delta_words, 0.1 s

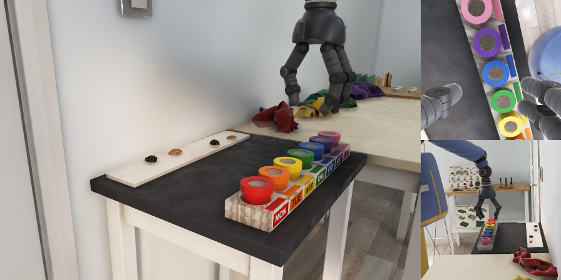R 212 120 712, 0 100 0, 57 0 -82, 70, tips 0 -47 176, 15 45 178, -15 45 178. Camera 274, 0 28 96, 100 -1 0

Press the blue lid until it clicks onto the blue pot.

R left 8 up 24 away 7 tipaway 0 open 1t500499500i500500500m500500500
